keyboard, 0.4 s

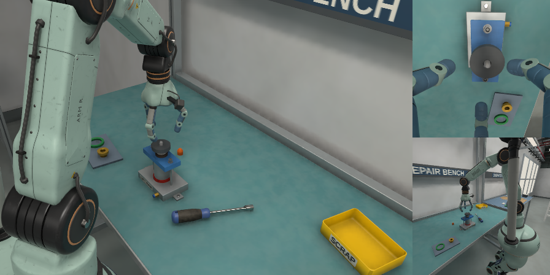R -109 545 861, 1 100 0, -99 1 -17, 70, tips 0 -43 146, 37 21 146, -37 22 147. Base. Camera 1591, 2 55 83, 100 -3 0

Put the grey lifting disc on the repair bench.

> a3 f33 s8
